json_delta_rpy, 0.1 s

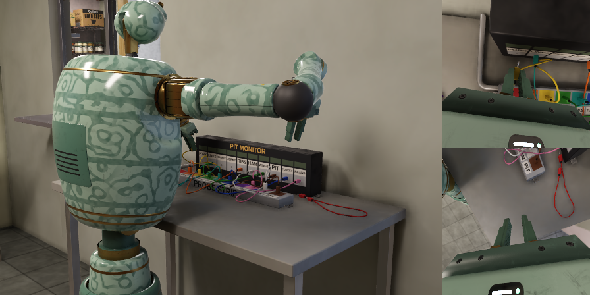R 373 -365 1086, 5 29 -96, 98 -20 -1, 23. L 581 300 943, 46 -1 -89, -12 -99 -5, 11. Base. Camera -809 -1220 1311, 71 69 -18, 70 -72 0

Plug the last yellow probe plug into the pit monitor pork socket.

{"left": {"position": {"x": 3.5, "y": 0.1, "z": -12.1}, "rotation": {"roll": -0.8, "pitch": -0.6, "yaw": 1.6}, "grip": 0.00}}
